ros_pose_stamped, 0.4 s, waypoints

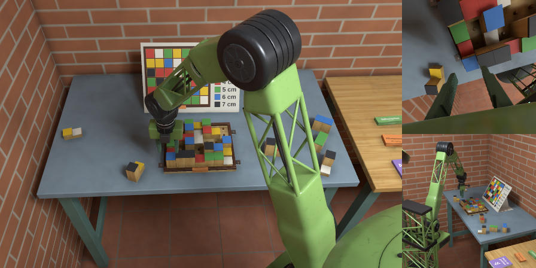R 674 80 111, 0 0 -100, -65 -76 0, 50. Base. Camera -2 470 1074, 52 -41 -75, -62 -79 1
pose: {position: {x: 0.6740, y: 0.0803, z: 0.1112}, orientation: {x: -0.939, y: 0.345, z: 0.000, w: 0.001}}
gripper: {position: 0.0503}
base: {forward: 0.0000, left: 0.0000, turn_left: 0.000}

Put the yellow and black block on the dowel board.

pose: {position: {x: 0.7016, y: 0.1476, z: 0.1112}, orientation: {x: -1.000, y: 0.007, z: -0.003, w: 0.001}}
base: {forward: -0.0003, left: -0.0004, turn_left: 0.000}
